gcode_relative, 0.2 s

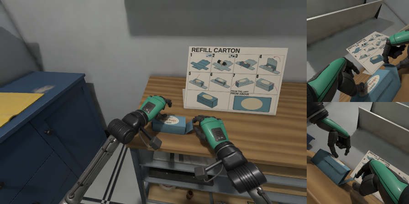R 537 -113 44, 74 23 -64, 61 19 77, 6, tips 15 32 124, 15 62 125, 6 44 74, -10 40 66, -21 39 59. L 575 2 80, 60 -39 -69, -58 39 -72, 16, tips 16 -25 124, 15 -70 126, 6 -44 74, -10 -40 66, -21 -39 60. Base. Camera 175 10 428, 79 9 -61, 10 -99 -2

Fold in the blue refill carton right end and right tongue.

T1 G91 G1 X0.9 Y7.1 Z8.1 A0.0 B0.0 C0.0 S7.7
T2 G91 G1 X0.0 Y0.0 Z0.0 A0.0 B0.0 C0.0 S38.4
